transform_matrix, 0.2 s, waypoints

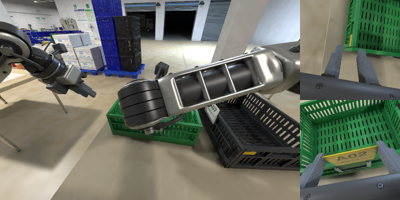R 409 45 231, 78 0 -62, -1 -100 -1, 89. L 414 291 249, 49 -18 -85, -9 -98 15, 26. Base. Head 9 36. Camera 127 14 455, 80 13 -58, 16 -99 0
right matrix: 0.620 -0.008 0.784 0.409 -0.013 -1.000 0.001 0.045 0.784 -0.010 -0.620 0.231; gripper: 0.089
left matrix: 0.867 -0.090 0.490 0.414 -0.001 -0.984 -0.178 0.291 0.498 0.154 -0.853 0.249; gripper: 0.026
base: 0.000 0.000 0.000
head: 0.162 0.620

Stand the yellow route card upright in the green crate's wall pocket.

right matrix: 0.621 -0.007 0.784 0.410 -0.012 -1.000 0.001 0.057 0.784 -0.010 -0.621 0.223; gripper: 0.087
left matrix: 0.867 -0.090 0.490 0.414 -0.001 -0.984 -0.179 0.291 0.498 0.154 -0.853 0.250
